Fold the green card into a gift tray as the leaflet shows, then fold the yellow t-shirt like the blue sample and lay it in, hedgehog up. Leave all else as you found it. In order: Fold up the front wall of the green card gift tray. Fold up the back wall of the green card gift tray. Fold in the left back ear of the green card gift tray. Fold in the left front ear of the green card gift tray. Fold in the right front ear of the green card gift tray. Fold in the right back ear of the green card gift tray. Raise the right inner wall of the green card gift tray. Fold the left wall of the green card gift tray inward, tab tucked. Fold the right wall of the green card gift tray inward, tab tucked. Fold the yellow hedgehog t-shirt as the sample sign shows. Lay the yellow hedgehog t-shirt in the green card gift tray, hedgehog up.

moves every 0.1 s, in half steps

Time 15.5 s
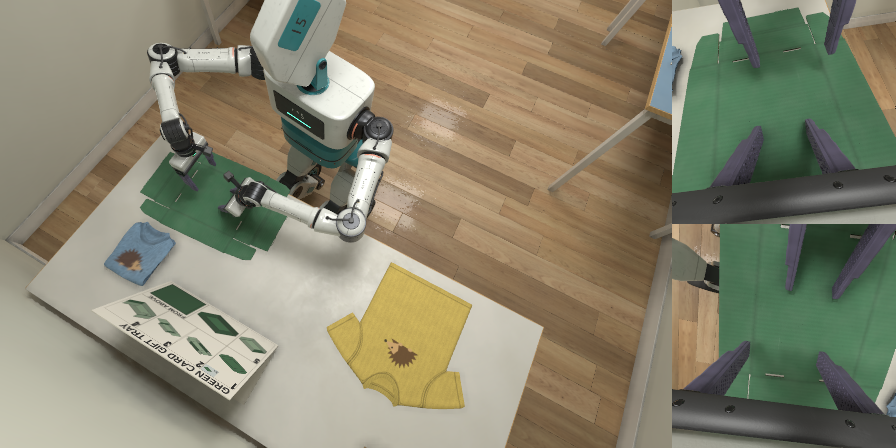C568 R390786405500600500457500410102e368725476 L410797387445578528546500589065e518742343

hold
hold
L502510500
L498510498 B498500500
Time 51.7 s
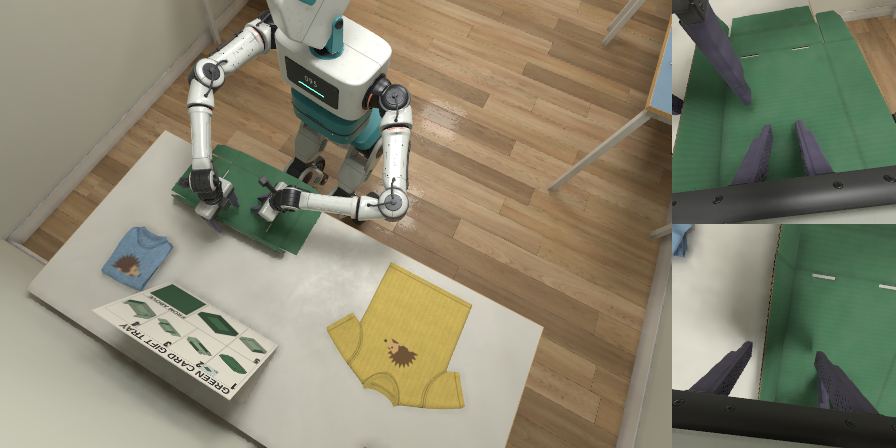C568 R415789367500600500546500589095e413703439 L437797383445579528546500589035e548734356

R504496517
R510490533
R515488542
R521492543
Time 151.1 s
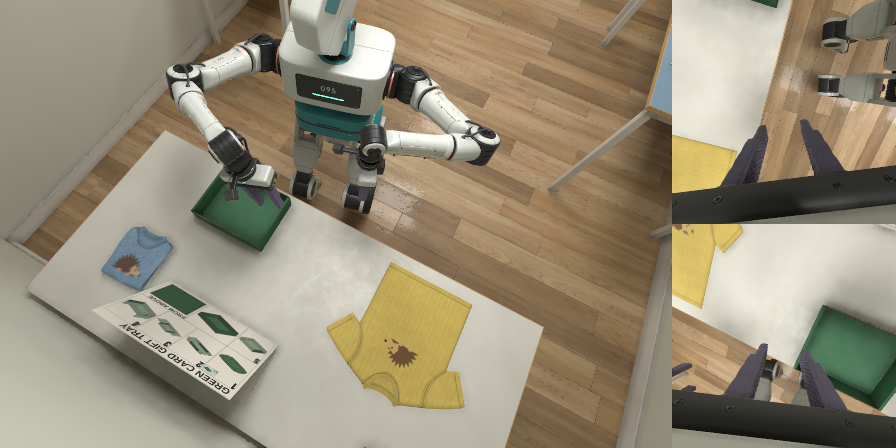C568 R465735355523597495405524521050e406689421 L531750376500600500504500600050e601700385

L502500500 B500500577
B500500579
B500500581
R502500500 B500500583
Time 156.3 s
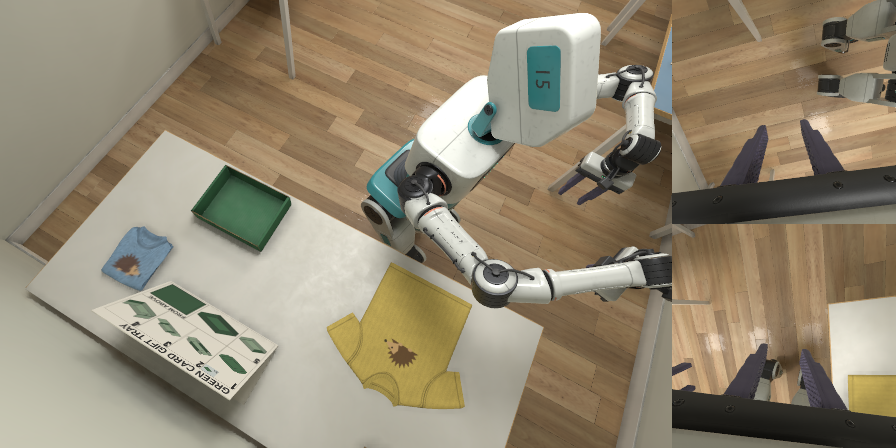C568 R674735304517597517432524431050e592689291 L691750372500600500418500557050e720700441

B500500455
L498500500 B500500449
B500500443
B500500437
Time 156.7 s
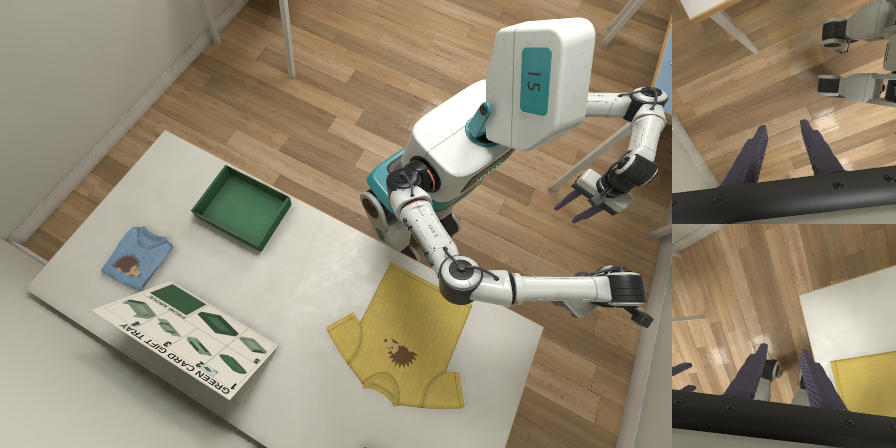C568 R656735293519597514421524443050e573689292 L684750357500600500428499569050e723700421

R498500500 L500500500500502500500 B500500432
L500500498 B500500429
B500500425
B500500422
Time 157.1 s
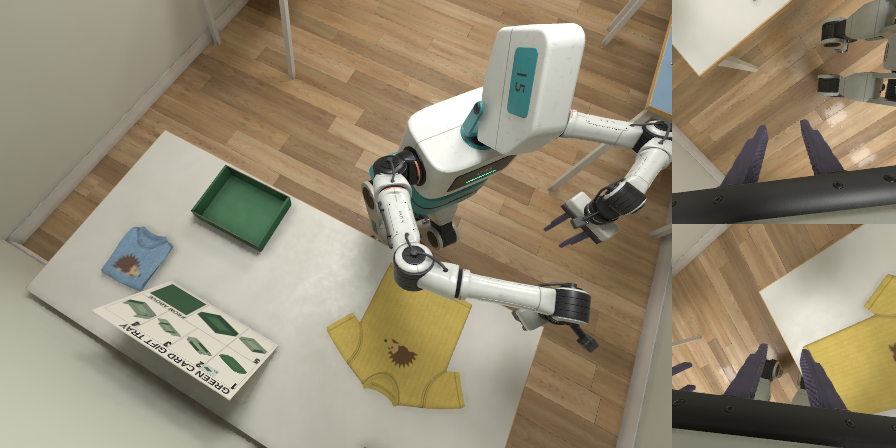C568 R628735282522597510411524462050e549689299 L670750338500600501446499584050e723700393

R498500500 B500500420
B500500418
B500500417
R500500500 B500500417
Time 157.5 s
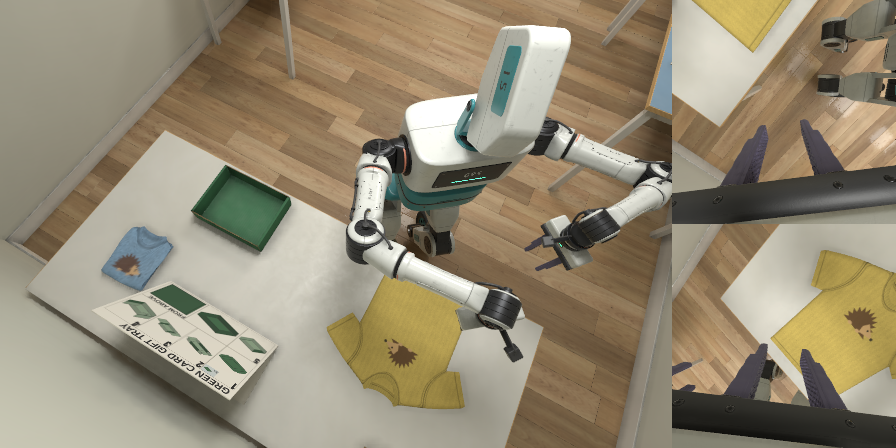C568 R595735277524597504404524486050e523689314 L650750321500600501469499595050e715700361

B500500418
B500500420
B500500422
B500500424
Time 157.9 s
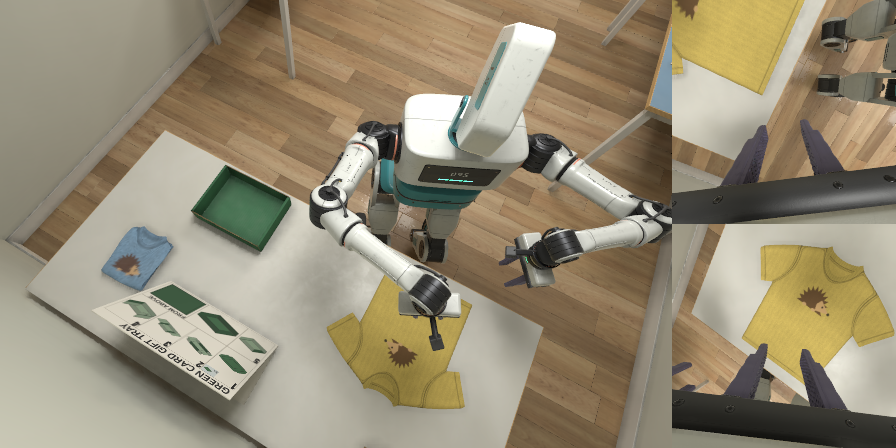C568 R563735281524597498403524509050e502689334 L627750310500600501493499600050e700700333

B500500427
B500500432
B500500437
R502500500 B500500442
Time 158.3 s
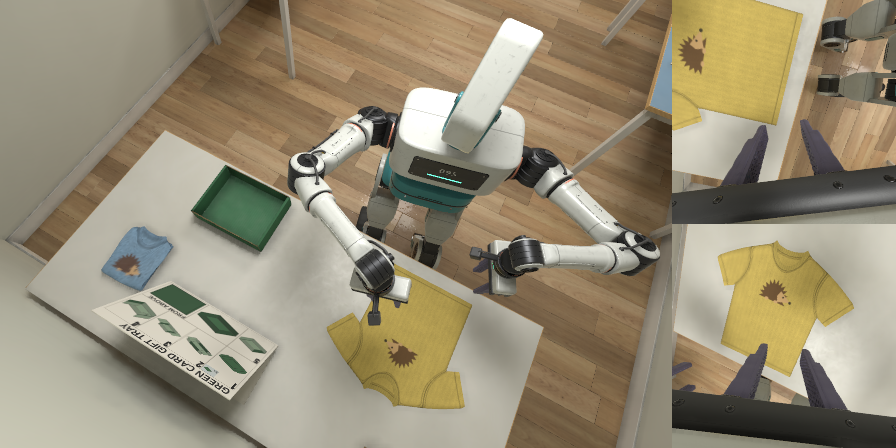C568 R538735290523597493407524529050e488689355 L606750305500600501513499599050e681700312

B500500448
B500500454
L502500500 B500500460
B500500467
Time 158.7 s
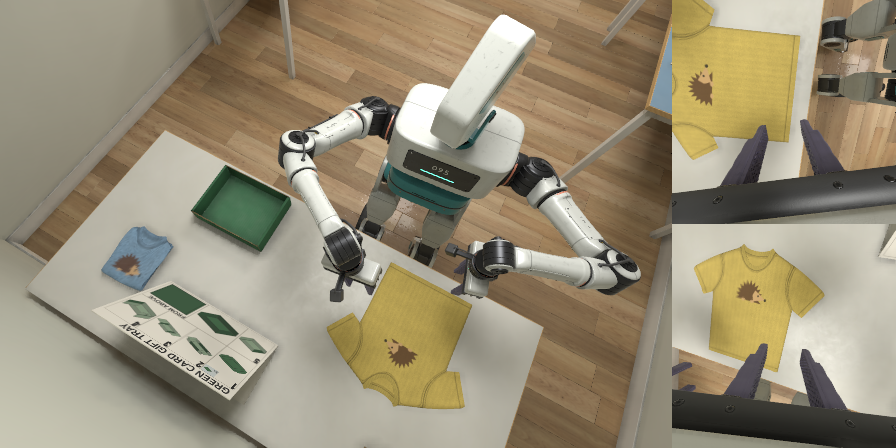C568 R523735298522597490412524541050e482689371 L593750304500600501526499596050e667700300

R502500498 B500500475
B500500483
R502500498 L502500500500498500500 B500500490
hold
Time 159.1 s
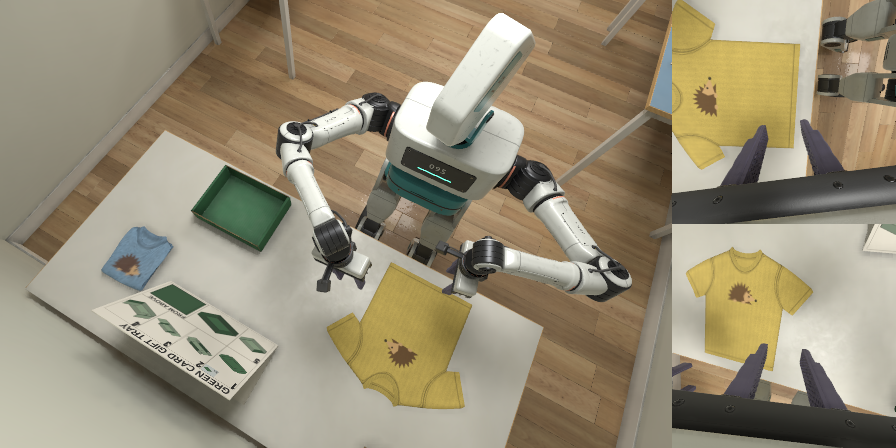C568 R518735301521597489414524545050e480689377 L588750305501600500530499595050e660700296

hold
hold
hold
hold
R497520492500500502500 L489514507500486500503
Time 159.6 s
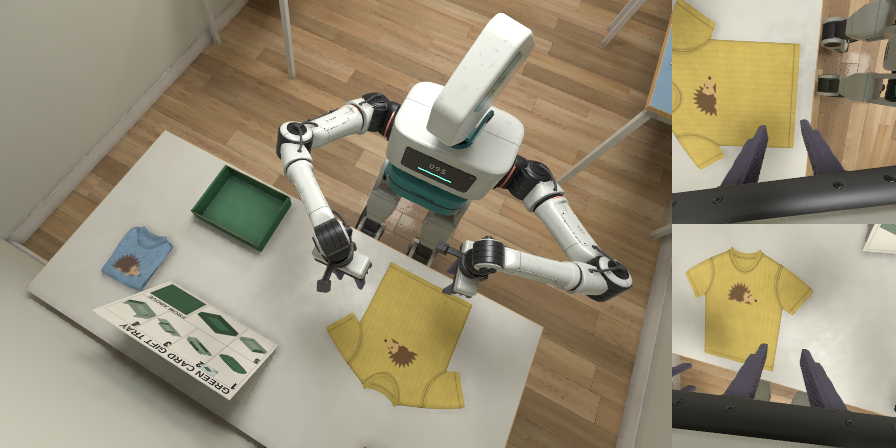C568 R518735301521597489414524545050e480689377 L588750305500600500530499595050e661700296

R494540483501502504500 L478528515498472500500
R490548481501502504500 L474534517498468500500
R490546481501502504500 L474534517500466500500
R492546483501502504500 L473534519500466500495
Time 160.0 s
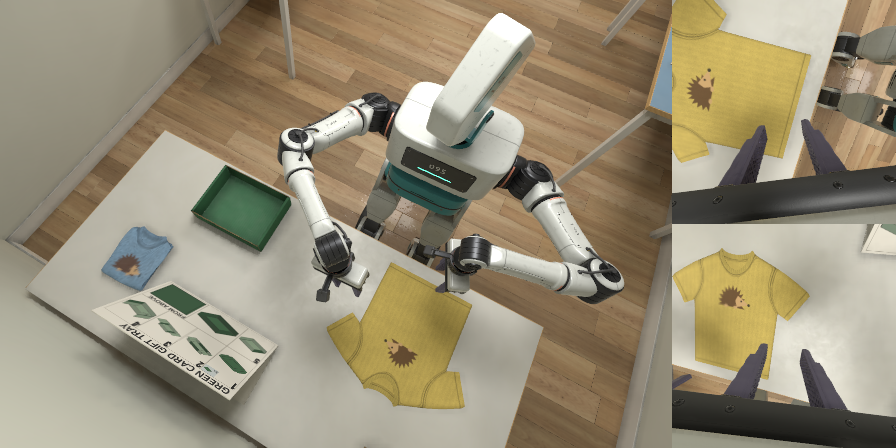C568 R516744297518598490414521546050e481693374 L583757308501600500507500600053e655701295

R492546481501502504500 L474532517498468500500
R490546481501502504500 L476532517498468500500
R490546481501502506500 L476532517498466500504
R492546481 L476534517500466500500
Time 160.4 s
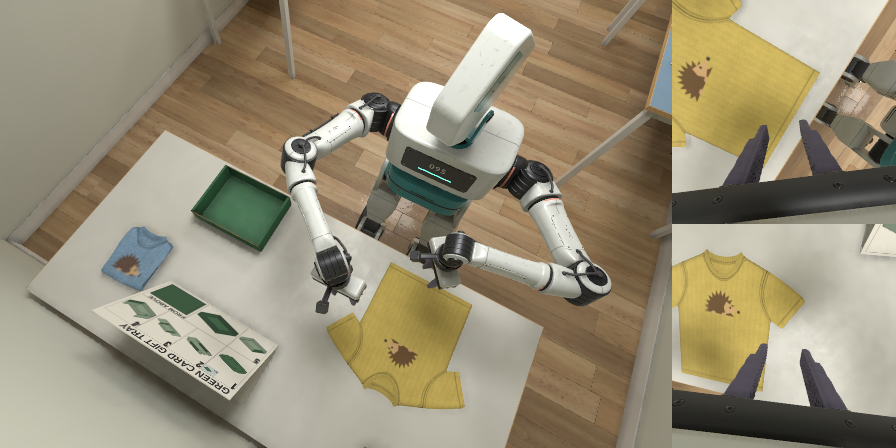C568 R515754293515599491414517548050e483697370 L577764312502600499482502598047e649702294

R492544481500502504500 L474534517500468502500
R492546481501502506500 L474532517498468502500
R492546481 L473532519498468500500
R492546481501502504500 L474532517498468500500e466500500
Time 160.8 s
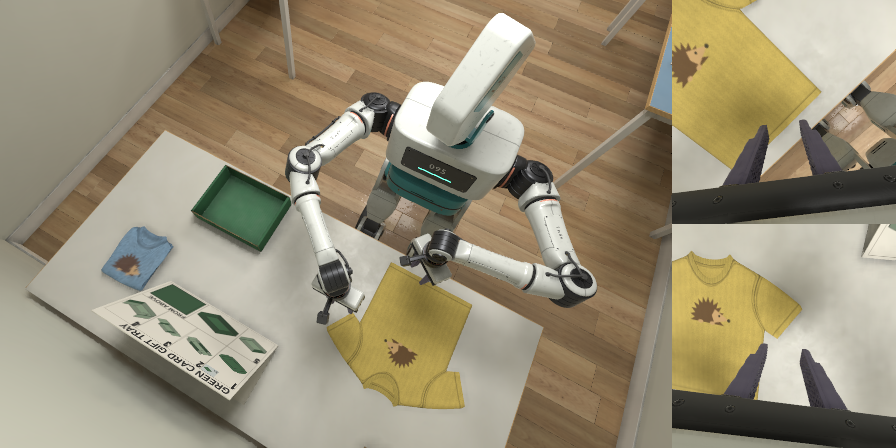C568 R513764289512599492414514549050e485702367 L572771316502600498458502591047e641704293

R492544481501502504500 L474534517500466500503
R492544481501502506500 L476532517500466502500
R490546481 L476532517498468502500
R490546481500502504500 L474532517498468500500
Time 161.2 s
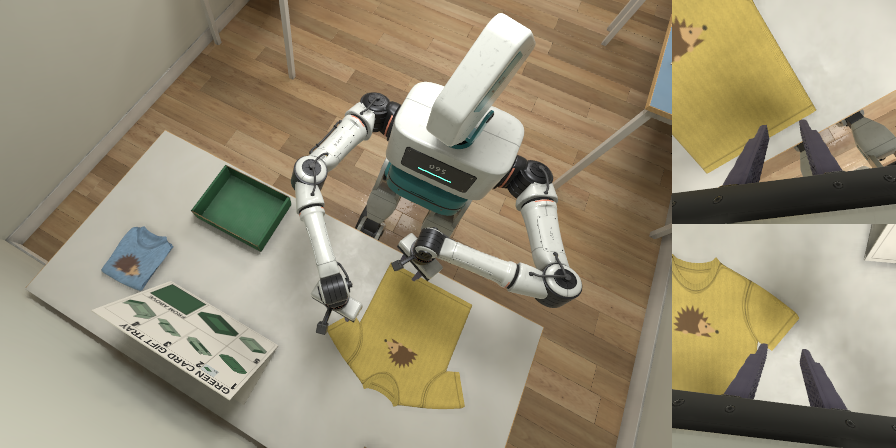C568 R511774285508599494414510550050e489707363 L566779320502600498436503577047e634705293

R492546481501502506500 L474534517500466500503
R492544481501502506500 L476532517500466500495
R492544481 L476532517498468500494
R490546481500502504500 L473532519498468500500
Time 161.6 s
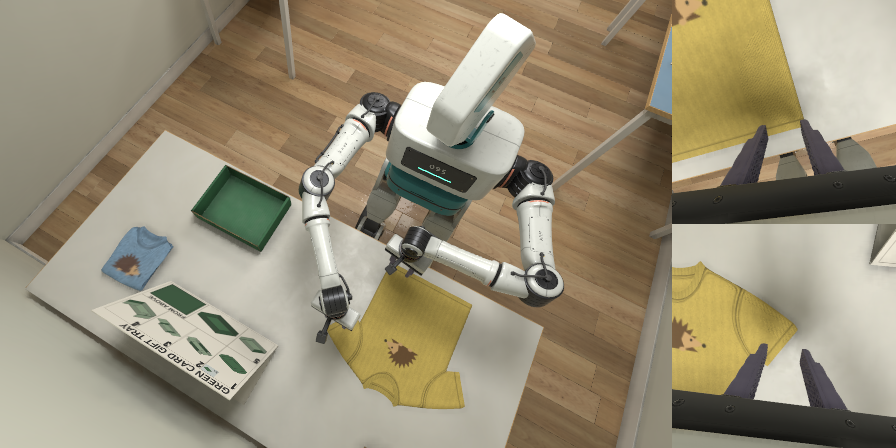C568 R509784281505600494414507551050e494712359 L561786323504600498419504558050e626708294

R492546483501502506500 L476532517498470500504
R497536490 L487532510500482502500
R499528496 L496528503500494502500
R498526498 L500526500
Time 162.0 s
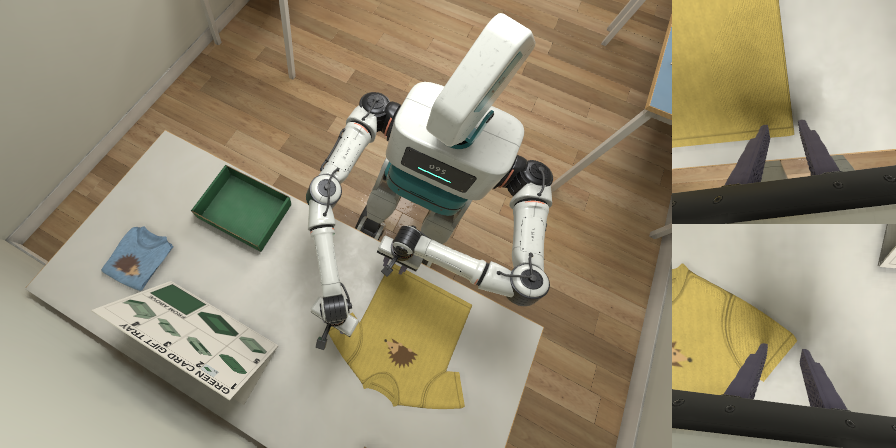C568 R508793278502600495415504552050e499717356 L557793326504600498411504546044e621712295

R500528500 L500526500
R500526500 L500526500
R500524500 L500524500
R502516500 L500514500
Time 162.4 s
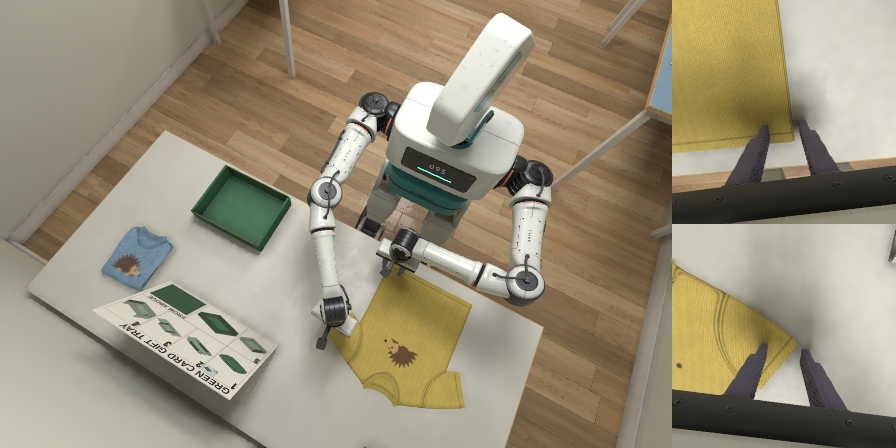C568 R508798278502600495415504552050e499720356 L557799326504600498411504546044e620715295

hold
hold
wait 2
R500504500500500498493 L500502500500500500493
hold
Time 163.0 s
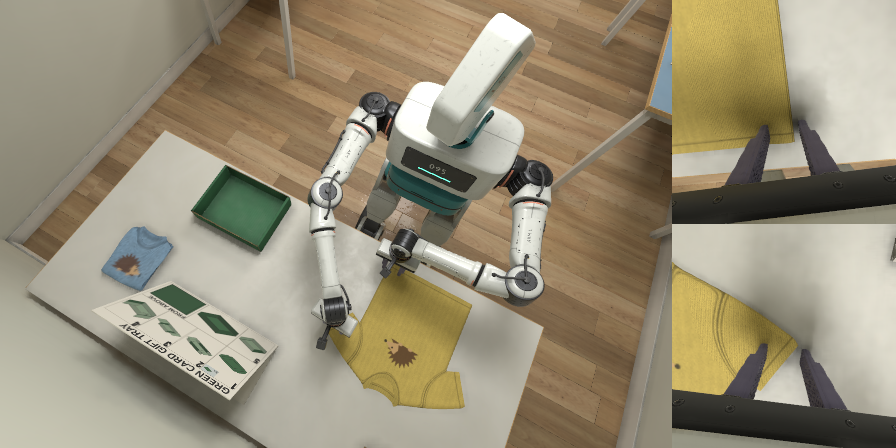C568 R508799278502600495415504552050e499720356 L557799326504600498411504546041e620715295

hold
hold
hold
hold
R502504498498500500492 L500502500500500500493
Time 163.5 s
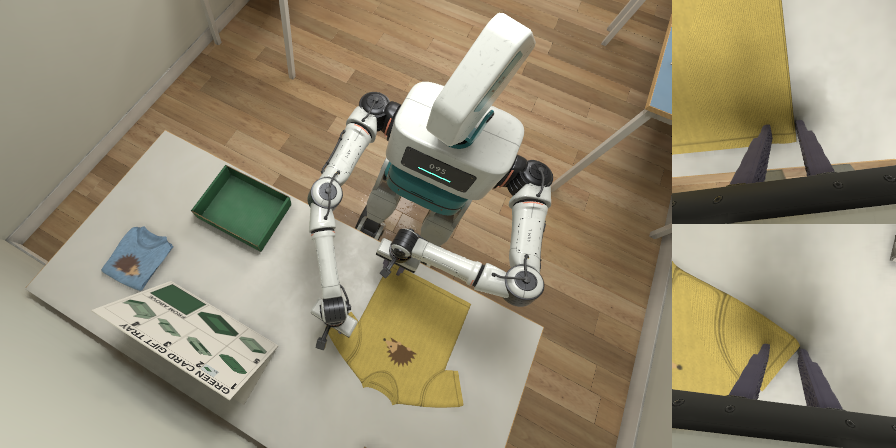C568 R508799278502600495415504552036e499720356 L557799326504600498411505546031e620715295

hold
hold
hold
R502504500500500500490 L498502500502500500493
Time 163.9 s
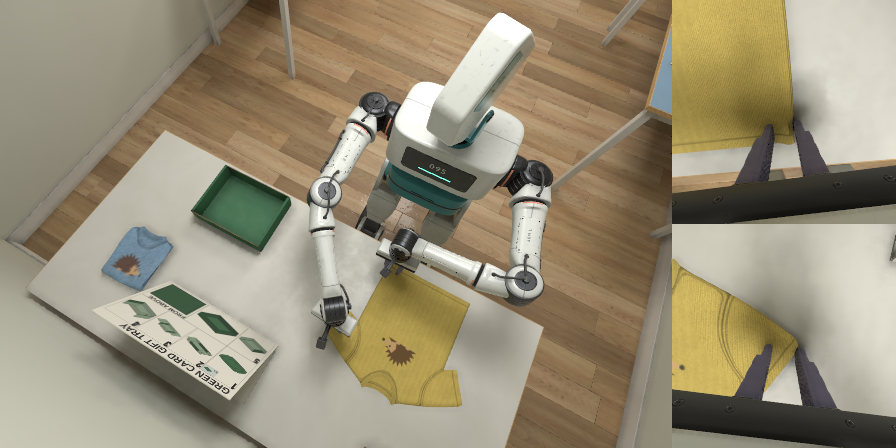C568 R508799278502600494415505552027e499720356 L557799326504600498411505546024e620715295

R502504500500500500490
R500504500502500500503
hold
R500504500500500500494 L500502498500500502494
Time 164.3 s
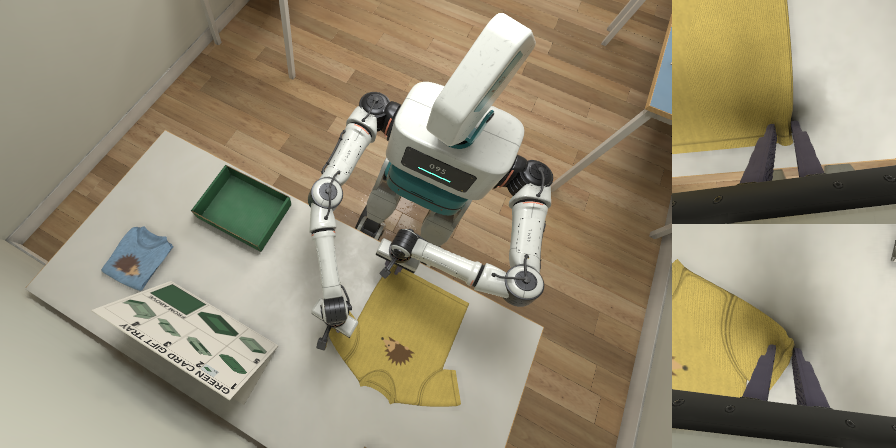C568 R508799278502600495415504552028e499720355 L557799326504600498411505546018e620715295

hold
R500504502500500500490 L500504500500500500500
R500504502500500500490
R500504500502500500490
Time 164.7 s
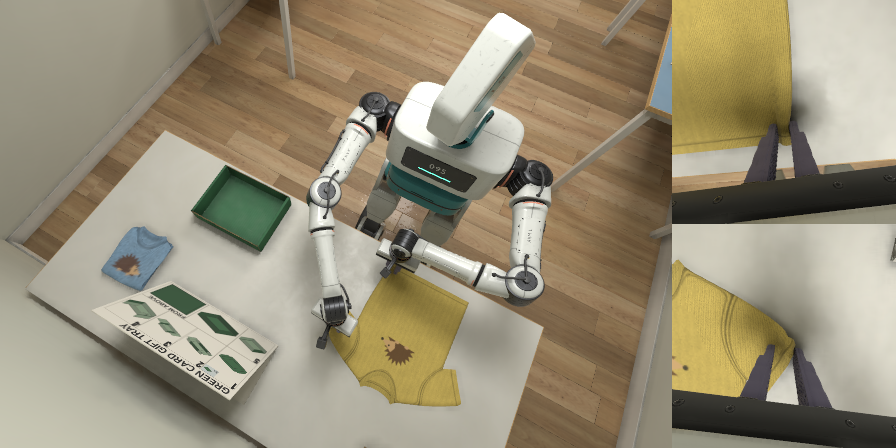C568 R508799278502600494415505552029e498720356 L557799326504600498411505546018e620715295

hold
L500502500500500500504
R500504502500500500500
R498504502
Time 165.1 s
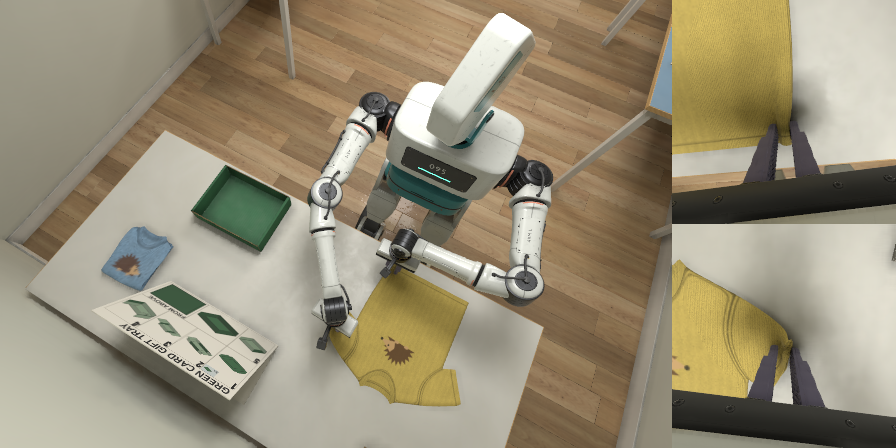C568 R508799278502600495415505552019e499720356 L557799326504600498411505546022e620715295

hold
R500504502500500500494 L500504500500500500491
hold
hold
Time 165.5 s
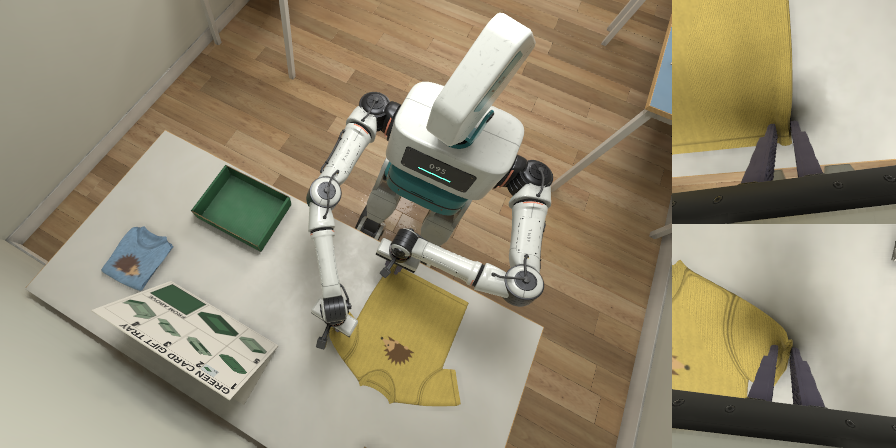C568 R508799278503600494415505552019e498720356 L557799326504600497411505546022e620715295

hold
hold
R498504500 L500504500502500500497
hold
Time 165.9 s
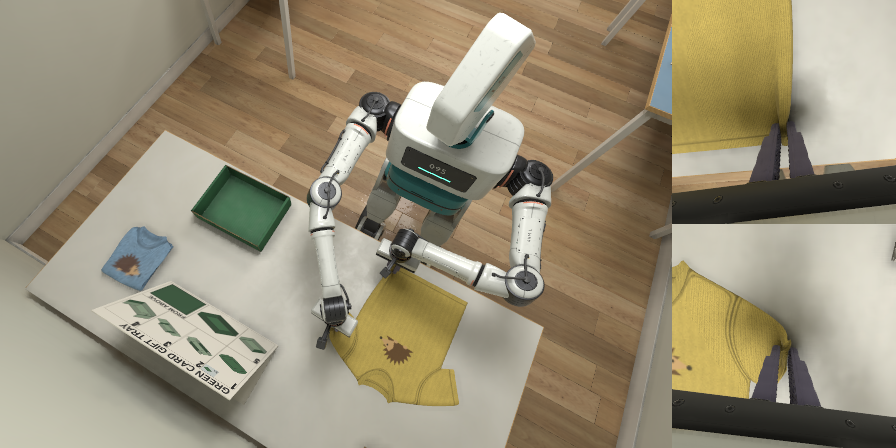C568 R508799278503600494415505552013e499720356 L557799326504600498411505546011e620715295

hold
R500504502502500500504
R500504502502500500495 L500504500500500500497
hold
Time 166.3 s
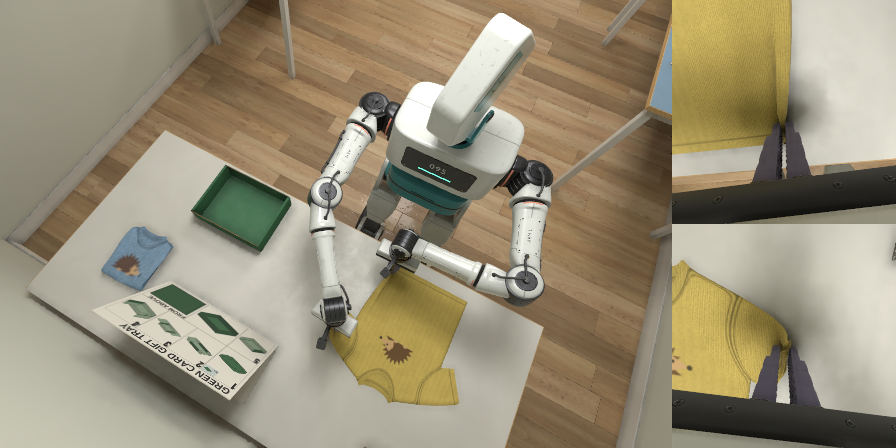C568 R508799278503600495415505552017e499720356 L557799326504600498411505546006e620715295

R498504500500500500495 L498504500
hold
hold
hold
R498504502500500500495 L500504500500500500495
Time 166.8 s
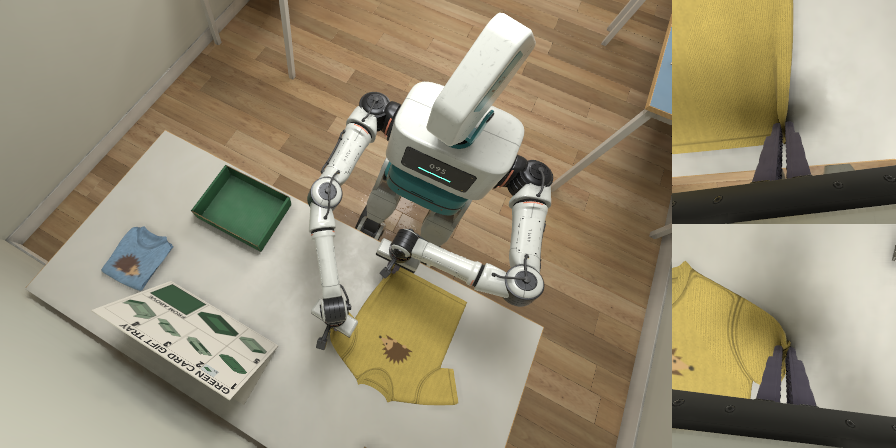C568 R509799278503600495415505552003e499720356 L557799326504600498411505546006e620715295

hold
hold
hold
hold
